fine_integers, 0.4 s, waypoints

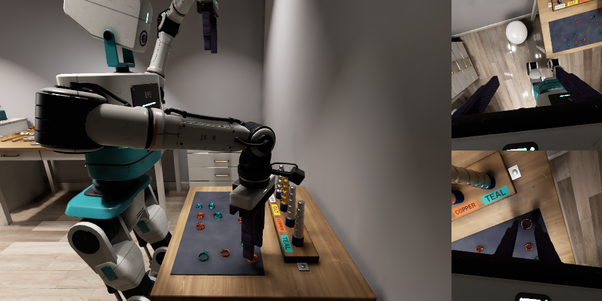R 514 -329 40, 0 1 -100, -42 -91 -1, 36. L 340 180 514, 0 0 -100, 0 -100 0, 128. Base. Camera 511 -769 420, -12 94 -31, 99 12 -2
51361,-32850,3987,-30633,6705,-1,3640,33976,18006,51436,31399,28,7,12800,0,0,0

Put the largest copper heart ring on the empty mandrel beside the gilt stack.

51315,-32770,1833,-30605,6917,17,3640,33976,18011,51433,31401,27,7,12800,-12,4,-1
